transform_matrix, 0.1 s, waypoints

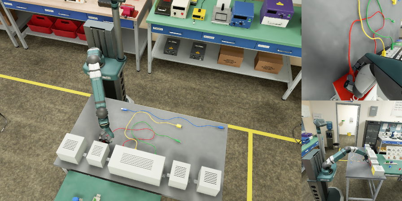R 704 320 891, 63 -34 -70, -12 85 -52, 1, tips 20 34 106, 18 57 108, 7 45 63. Base. Camera 1360 837 2369, -59 -17 -79, -28 96 0
matrix: -0.764 -0.119 0.634 0.704 -0.411 0.847 -0.337 0.320 -0.497 -0.518 -0.696 0.891; gripper: 0.001; thumb: 0.020 0.034 0.106; index: 0.018 0.057 0.108; middle: 0.007 0.045 0.063
base: 0.000 0.000 0.000

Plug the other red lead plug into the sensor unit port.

matrix: -0.751 -0.137 0.646 0.716 -0.438 0.835 -0.333 0.320 -0.494 -0.533 -0.687 0.893; gripper: 0.000; thumb: 0.020 0.051 0.097; index: 0.022 0.039 0.097
